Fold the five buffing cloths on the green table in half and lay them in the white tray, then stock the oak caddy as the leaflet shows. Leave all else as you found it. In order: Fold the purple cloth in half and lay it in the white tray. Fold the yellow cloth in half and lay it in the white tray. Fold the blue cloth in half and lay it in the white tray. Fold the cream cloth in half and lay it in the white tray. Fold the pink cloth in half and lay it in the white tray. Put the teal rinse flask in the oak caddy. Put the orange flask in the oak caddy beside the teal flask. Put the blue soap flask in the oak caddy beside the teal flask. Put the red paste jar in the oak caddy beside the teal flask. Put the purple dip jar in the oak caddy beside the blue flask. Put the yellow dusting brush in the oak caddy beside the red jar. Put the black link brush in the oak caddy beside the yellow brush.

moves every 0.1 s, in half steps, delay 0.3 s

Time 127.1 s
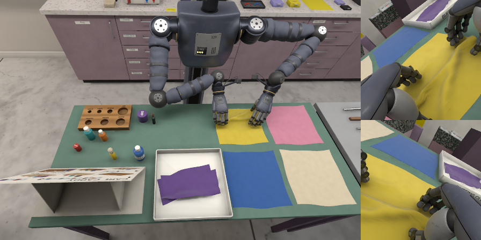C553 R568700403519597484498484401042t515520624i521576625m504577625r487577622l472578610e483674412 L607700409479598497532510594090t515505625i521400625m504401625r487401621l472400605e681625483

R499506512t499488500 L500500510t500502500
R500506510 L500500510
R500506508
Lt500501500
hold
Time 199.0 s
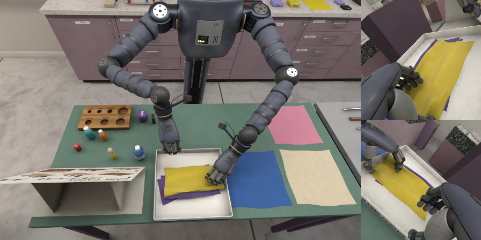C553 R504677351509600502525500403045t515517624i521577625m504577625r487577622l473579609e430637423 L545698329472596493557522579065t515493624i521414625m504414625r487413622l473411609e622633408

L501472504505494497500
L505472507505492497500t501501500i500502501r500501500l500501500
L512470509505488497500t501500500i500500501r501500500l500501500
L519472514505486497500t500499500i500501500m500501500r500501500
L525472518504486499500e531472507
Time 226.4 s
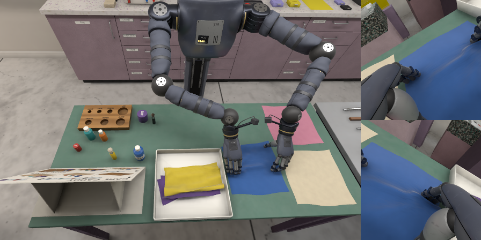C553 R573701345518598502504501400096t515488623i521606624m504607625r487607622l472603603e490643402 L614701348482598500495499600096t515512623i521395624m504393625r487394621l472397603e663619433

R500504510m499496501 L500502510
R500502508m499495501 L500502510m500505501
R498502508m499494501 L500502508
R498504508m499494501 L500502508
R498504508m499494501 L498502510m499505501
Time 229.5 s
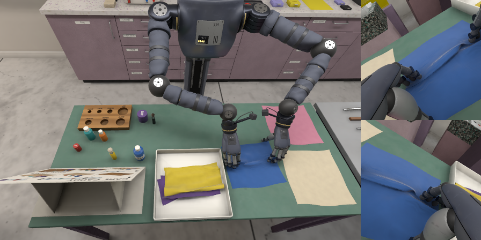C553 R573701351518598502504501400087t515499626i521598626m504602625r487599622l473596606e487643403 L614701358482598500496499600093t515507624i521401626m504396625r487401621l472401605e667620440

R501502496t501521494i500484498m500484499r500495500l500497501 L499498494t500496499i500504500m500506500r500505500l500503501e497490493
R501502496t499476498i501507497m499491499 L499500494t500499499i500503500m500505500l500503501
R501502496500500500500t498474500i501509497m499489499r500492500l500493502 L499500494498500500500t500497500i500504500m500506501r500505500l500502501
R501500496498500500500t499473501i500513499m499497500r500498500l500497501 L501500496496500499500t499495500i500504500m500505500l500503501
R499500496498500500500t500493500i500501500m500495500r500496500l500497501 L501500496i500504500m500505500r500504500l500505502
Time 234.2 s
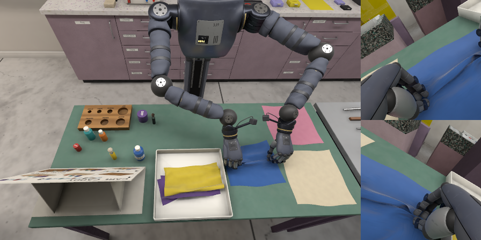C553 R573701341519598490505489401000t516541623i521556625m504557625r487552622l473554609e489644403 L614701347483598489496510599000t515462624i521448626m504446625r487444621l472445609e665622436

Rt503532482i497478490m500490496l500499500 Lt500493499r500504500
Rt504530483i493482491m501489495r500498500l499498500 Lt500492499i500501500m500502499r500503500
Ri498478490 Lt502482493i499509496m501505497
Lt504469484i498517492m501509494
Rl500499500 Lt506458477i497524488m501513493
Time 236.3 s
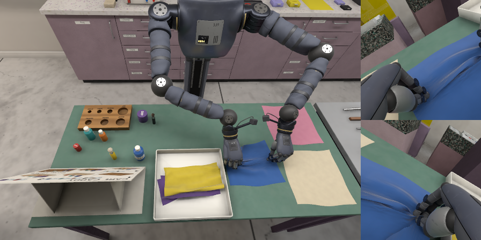C553 R573700341519598491505489401000t513545622i522554626m503555626r487549622l472550609e490644403 L614701347483598489496510599000t514452624i522450625m504452626r487453622l472451609e664622436

R500476500t505515494i498487495m502493497 L500476502
R500476500t504511496i496491496r500499499l500499500 L500476500
R500478500 L500478500
R498480500 L500480500t501505501i499499500m500498499r500496500l500496500
R498484500 L500484500t501506500i500498500m499497500
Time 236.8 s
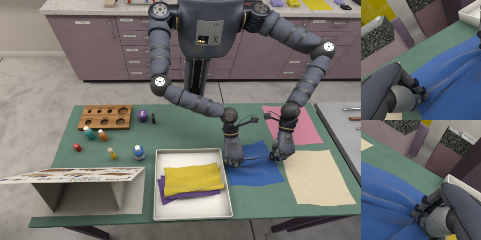C553 R573696340519598491504490401000t514546622i525551625m504556626r487548622l472550609e489642402 L614696347483598489496510599000t514452624i522450625m504452626r487453622l472451609e665620437

R500488500 L500488500t500505500i500499500l500497500
R500492500 L500492500t500499498i500503499m499499500
hold
Lt500497499
hold
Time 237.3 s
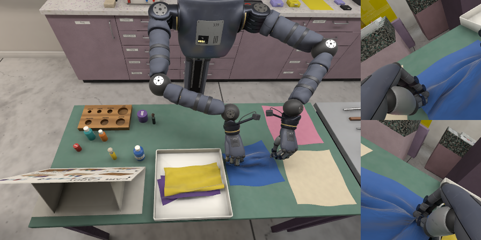C553 R573691340519598491504490401000t512546622i521553626m504556626r487547621l472549609e488640401 L614691347483598489496510599000t514456624i522447626m504450626r487449622l472447609e666618437

Lm500501500
hold
hold
hold
L498498502
hold
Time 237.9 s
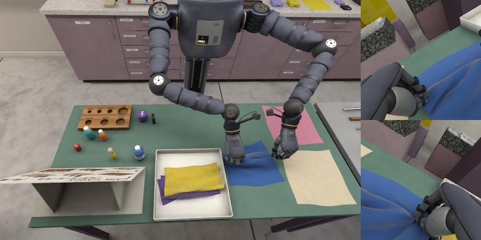C553 R573691340519598491504490401000t512546622i521553626m504556626r487547621l472549609e488640401 L614691347483598489496510599000t514456623i522448626m503450626r487449622l472447609e666618438

hold
L500500500
hold
Lt500499499i500501499m500500499r500499500l500499500
Lt500502500i501500500m500499500r500498500
Lt500511501i501491501m500491501r500492500l500491500
L500502500502500502500t500507501i500494501m500496500r500497500l500496500
R500500500500500498500 L498502500t500511501i500488501m501490500r500491500l500492500
L498502500502500500500t501503500i499498499m501498499r500498500l500498500
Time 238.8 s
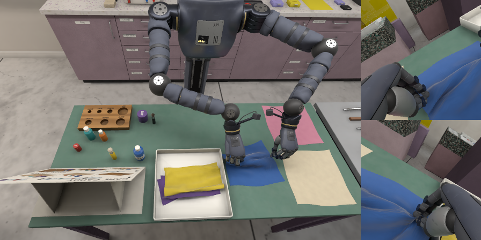C553 R573691340519598491504490401000t512546622i521553626m504556626r487547621l472549609e488640401 L614691347483598489496510599000t514457623i523448626m503450625r487448622l472446609e666618438

R498498502500500498500 L498502500502500500500t501508500i499493499m501491500r500491500l500493500
R498498502498500498500 L498502500502500500500t501501500i499500499m500499500r500498500l500498500
R500500500498500498500 L498502500502500500500t501508500i499492499m500491500r500491500l501491500
R500500500500500498500 L498502500502500500500t501501501i499499500m500498500r500498500l500497500
R500498500500500498500 L500502500502500502500t500508500i499492500m500491500r500491500l500490500
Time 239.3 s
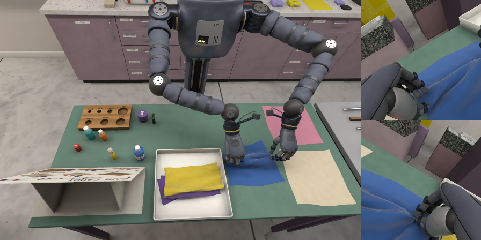C553 R573691340520598491504490401000t512546622i521553626m504556626r487547621l472549609e487640401 L614691347482598491496509600014t514468624i522438626m504440625r487440622l472438609e666618437

R500498500500500498500 L500502500502500502500t500501500i500499500m500499500r500499500l500498500
R500500500500500498500 L498504500502500500500t500508500i500492500m500491500r500491500l500492500
R498500500500500498500 Lt500501500i500499500m500499500r500499500l500500499
L498504500502500500500t500509500i500492500m500491500r500491500l500492500
R500500500500500498500 Lt500501500i500500499m500500499r501500500l500499500
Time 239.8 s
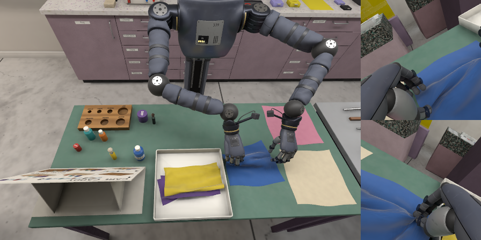C553 R573691340522597491504490401000t512546622i521553626m504556626r487547621l472549609e486641401 L613692347480598492496507600030t515475624i521431626m504431625r487430622l472428610e666618436

R500500502 L498504500t500509500i500492500m500492500r500492500l501493500
Lt500501500i500499500m500499500r500499500l500499500
L498504502502500500500t500509500i500491500m500491500r500491500l500491500
R500498500500498498500 L498504502t500501500i500499500m500499500r500499500l500497500
L496504499t500509500i500492500m500492500r500492500l500492499
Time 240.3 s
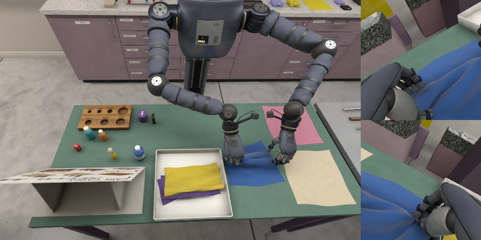C553 R573691340523597491504490401000t512546622i521553626m504556626r487547621l472549609e486641401 L613693347480598493496506600042t515482624i521425625m504425625r488424622l472422610e665618436

L496504499500500498500t500501500i500499500m500499500r500499500l500498500
L498504500t500509500i500491500m500491500r500491500l500492499
L498504500t500501500i500499500m500499500r500499500l500498500
L498504500t500509500i500491500m500491500r500491500l500494498
R500500500498500498500 L498504500502500500500t501502500i500498500m500498500r500498500l500499500
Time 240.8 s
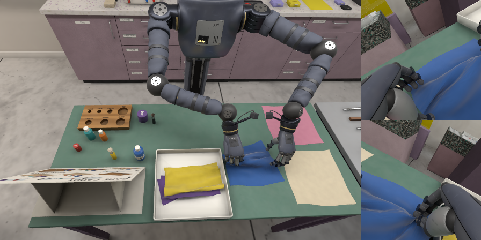C553 R573691340524597491505490401000t512546622i521553626m504556626r487547621l472549609e485641401 L612694347480598494496505600059t515490625i521416625m504416625r487415622l472412609e664618435

L498504500t501509500i500491500m500491500r500491500l500494498
L498504500t500503500i500497500m500497500r500498499l500497499
R500498500 L498506502t500508500i500492500m500492500r500492499l500493497
L498504502t500503500i500497500m500497500r500497500l500496498e497496495
L496504499t500507500i500493500m500493500r500492500l500494497
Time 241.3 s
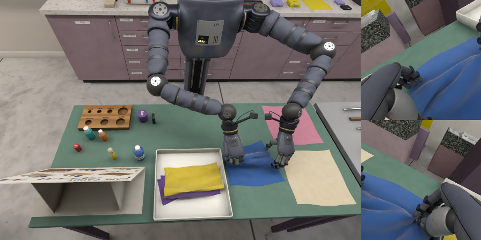C553 R573691340525596491504489401000t512546622i521553626m504556626r487547621l472549609e485641402 L612696346480598495496504600072t515497625i521410626m504409625r487409622l472408608e664619434

L497504497t500503500i500497500m500497500r500497500l500497499
R498500502 L498506502t500507499i500494499m500493500r500493500l500495497
L498504502500500498500t500502500i500499500m500498500r500498500l500499499
L498504500t500504499i500497499m500495500r500496500l500496498
R500498500 Li500498499
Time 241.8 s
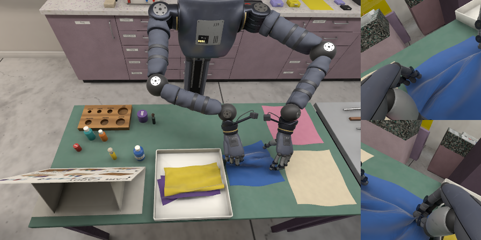C553 R573690340525596491504489401000t512546622i521553626m504556626r487547621l472549609e485641402 L611697346480598495496504600093t515507624i521398625m504399626r487399622l472399604e663619433

hold
hold
hold
L500508502
L500516502
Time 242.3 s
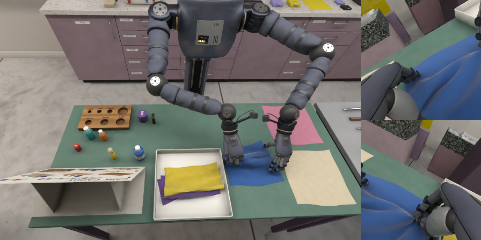C553 R573690340525596491504489401000t512546622i521553626m504556626r487547621l472549609e485641402 L611698346481598496496504600096t515512623i521397625m503394626r487393622l472396602e663619433

L500518500
L500514500
L500508500
L500506500t500498501i500498500m501503500r500502500l500502501
Lt500490503i500503501r500507500l500505503
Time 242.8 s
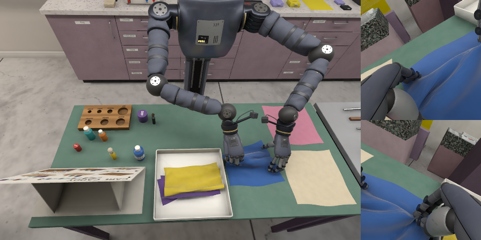C553 R573690340525596491504489401000t512546622i521553626m504556626r487547621l472549609e485641402 L611701346481598496496503600096t515512623i521398625m503394626r487393622l472396602e662621432

Lt500479504i499509502m500506500
Lt501463504i499519503m500512501r500506500l500504502
Lt501457502i499520502m500514501r500504500
Lt501461500i500516500m500512500r500503500l500502501
Lt502467497i500510499m500507500r500503500l500503501
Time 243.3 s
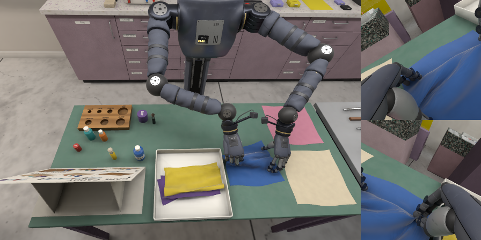C553 R573690341525596491504489401000t512546622i521553626m504556626r487547621l472549609e485641402 L611701346481598496496504600091t515506624i521404627m504396625r487400622l472400605e662621432

Lt501474494i500507498m500505499r500504500l500504502
L501512494t501479492i500509497m500512499r500507500l500506502
Lt500492495i500502498m500507499r500505500l500504502
Lt499508500i501500499m500511500r500513500l500511503
L499506504498500500500t498527503i501487500m500501500r500507500l500505501
